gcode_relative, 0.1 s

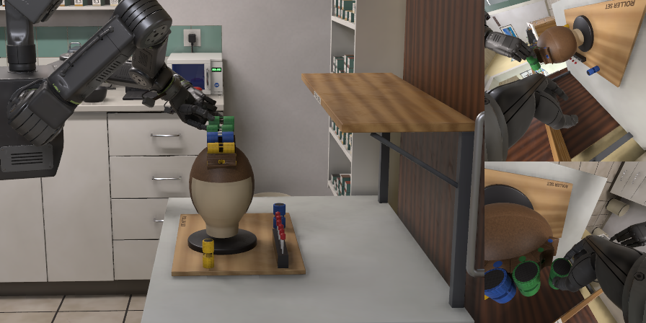R 489 -50 301, 78 -52 -35, 19 72 -67, 21, tips 12 16 104, 13 61 105, 5 38 55, -8 35 50, -18 34 45. L 574 189 266, 88 -18 -44, 25 96 10, 21, tips 13 -16 104, 13 -62 106, 6 -36 62, -8 -34 56, -18 -34 49. Camera 17 -1945 661, 27 93 -23, 96 -28 0

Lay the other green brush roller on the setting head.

T1 G91 G1 X-0.3 Y-0.9 Z0.0 A0.0 B0.0 C0.0 S6.6
T2 G91 G1 X0.0 Y0.0 Z0.0 A0.0 B0.0 C0.0 S21.1
